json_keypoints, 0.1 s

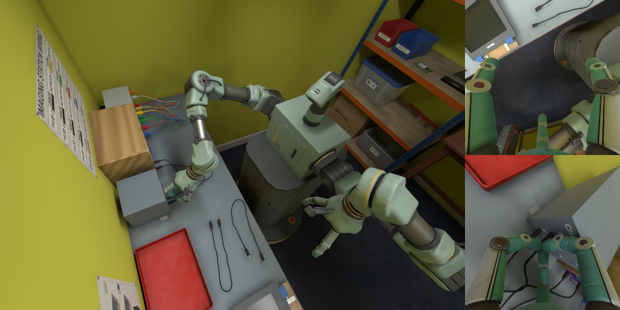R 604 -55 895, 60 -5 -80, 33 -90 30, 1, tips 0 -9 132, 6 3 129, -8 6 133. L 269 336 1125, 0 0 -100, 0 -100 0, 142, tips 0 82 147, 71 -41 147, -71 -41 147. Base. Camera 630 328 1714, -34 -45 -82, -86 49 9
{"right": {"points": [532.0, -49.3, 990.8, 600.4, -45.5, 891.7, 607.4, -64.6, 898.1], "thumb": [0.0, -9.0, 132.5], "index": [6.2, 3.4, 129.1], "middle": [-7.6, 6.4, 133.2]}, "left": {"points": [269.1, 335.4, 1245.5, 269.3, 254.6, 1125.4, 269.3, 416.7, 1125.6], "thumb": [0.0, 82.0, 146.6], "index": [71.1, -41.1, 146.5], "middle": [-71.1, -41.0, 146.5]}, "base": [0.0, 0.0, 0.000]}

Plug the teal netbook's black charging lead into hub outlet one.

{"right": {"points": [540.2, -50.2, 990.9, 610.1, -47.0, 892.8, 616.6, -64.9, 898.9], "thumb": [0.0, -2.0, 127.6], "index": [2.5, 1.6, 126.3], "middle": [2.5, -1.5, 125.2]}, "left": {"points": [269.8, 335.1, 1245.3, 269.9, 254.4, 1125.1, 269.9, 416.5, 1125.5]}, "base": [0.1, 0.0, 0.000]}
